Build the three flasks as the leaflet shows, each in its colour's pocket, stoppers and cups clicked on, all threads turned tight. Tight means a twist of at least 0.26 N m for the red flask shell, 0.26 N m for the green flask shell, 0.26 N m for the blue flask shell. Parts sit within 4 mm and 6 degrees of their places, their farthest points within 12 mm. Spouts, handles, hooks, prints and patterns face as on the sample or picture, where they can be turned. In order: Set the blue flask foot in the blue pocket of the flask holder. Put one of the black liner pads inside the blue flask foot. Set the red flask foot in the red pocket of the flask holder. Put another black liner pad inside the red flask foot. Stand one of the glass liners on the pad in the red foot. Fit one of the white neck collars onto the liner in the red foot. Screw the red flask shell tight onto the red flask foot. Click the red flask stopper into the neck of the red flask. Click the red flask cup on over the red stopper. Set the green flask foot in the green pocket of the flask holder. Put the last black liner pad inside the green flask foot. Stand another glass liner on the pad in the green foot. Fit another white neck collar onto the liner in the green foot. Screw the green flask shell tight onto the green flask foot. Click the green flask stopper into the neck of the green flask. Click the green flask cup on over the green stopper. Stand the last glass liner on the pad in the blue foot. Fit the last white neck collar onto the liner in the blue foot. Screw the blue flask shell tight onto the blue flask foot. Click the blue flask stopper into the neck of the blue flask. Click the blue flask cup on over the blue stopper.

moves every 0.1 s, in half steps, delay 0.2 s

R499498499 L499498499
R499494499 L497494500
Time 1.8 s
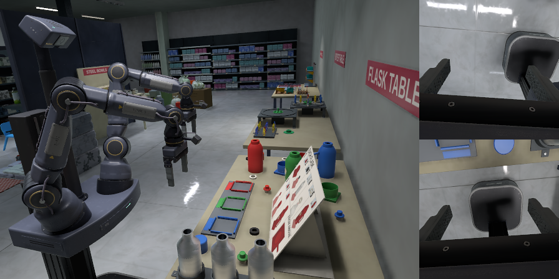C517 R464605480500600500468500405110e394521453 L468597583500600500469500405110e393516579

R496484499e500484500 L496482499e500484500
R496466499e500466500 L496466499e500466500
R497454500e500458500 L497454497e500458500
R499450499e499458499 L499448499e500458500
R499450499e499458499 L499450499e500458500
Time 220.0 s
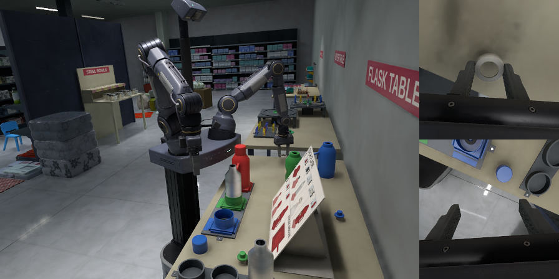C517 R479595475500600500519500402084e443494531 L602657651501600500401501489040e587520648

L442448424
L444448426
L442446424e435450426
L442446424e427452429
L444448423e419454440
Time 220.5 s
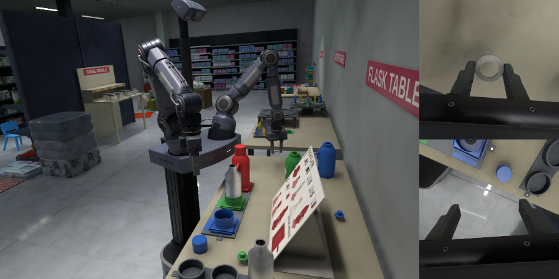C517 R479595475500600500519500402084e443494531 L587643630501600500401501489040e572506629

L444448423e412458450
L444446423e405460460
L444446423500502500500e401464470
L441448423
L444448423
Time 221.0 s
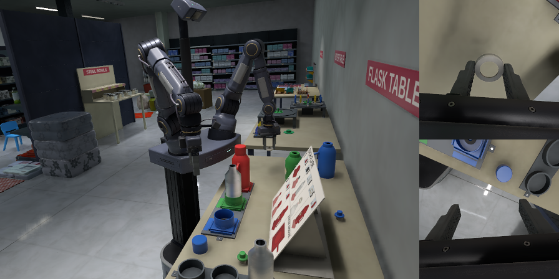C517 R479595475500600500519500402084e443494531 L571628609501600500401501488040e547494616

L444446423
L442448424
L442448422
L442448422
L442456424e443502495
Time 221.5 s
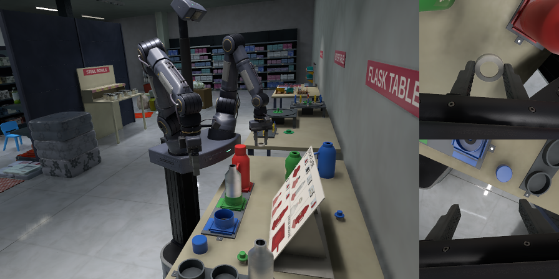C517 R479595475500600500519500402084e443494531 L556614588501600500401501489040e524489617

L441468423
L438482417500500500500
L435496415
L438510417
L438520417
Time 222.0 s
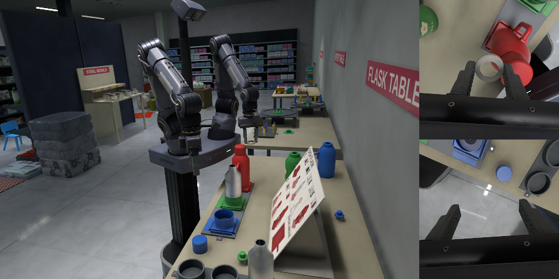C517 R479595475500600500519500402084e443494531 L539606565501600501401501489040e510492610

L440524419e460536438
L440526419e460540441
L442524424e467540448
L451520433e473538454
L467514457
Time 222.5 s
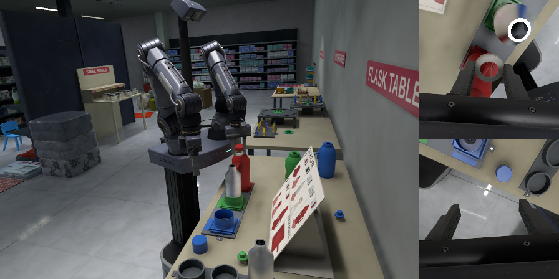C517 R479595475500600500519500402084e443494531 L522611542501600501401501489040e499502595

L484508479
R501498504 L494502494
hold
L500498503
hold
